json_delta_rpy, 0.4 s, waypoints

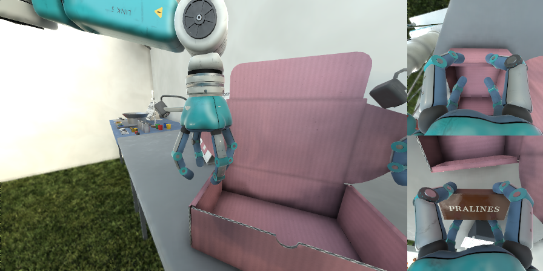R 335 -240 125, 1 -1 -100, 45 -89 1, 78, tips 0 -47 123, 45 0 123, 0 44 123, -42 0 123. L 392 50 104, 0 -2 -100, 83 55 -1, 49, tips 0 32 123, 32 0 123, 0 -31 123, -33 0 123. Base. Head 10 14. Camera 170 16 224, 95 17 -25, 18 -98 0

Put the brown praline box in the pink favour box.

{"right": {"position": {"x": 20.2, "y": 92.2, "z": -10.8}, "rotation": {"roll": 0.0, "pitch": 0.1, "yaw": 3.5}, "grip": 0.50, "thumb": {"thumb_x": 0.0, "thumb_y": 9.7, "thumb_z": -0.9}, "index": {"index_x": -15.8, "index_y": 0.0, "index_z": -2.1}, "middle": {"middle_x": 0.0, "middle_y": -13.5, "middle_z": -1.9}, "ring": {"ring_x": 14.5, "ring_y": 0.0, "ring_z": -2.7}}, "left": {"position": {"x": 31.8, "y": 30.2, "z": 60.5}, "rotation": {"roll": -20.1, "pitch": -7.7, "yaw": -11.1}, "grip": 0.42, "thumb": {"thumb_x": 0.0, "thumb_y": 1.7, "thumb_z": 0.0}, "index": {"index_x": 1.2, "index_y": 0.0, "index_z": 0.4}, "middle": {"middle_x": 0.0, "middle_y": -2.6, "middle_z": 0.0}, "ring": {"ring_x": 0.7, "ring_y": 0.0, "ring_z": -0.2}}}
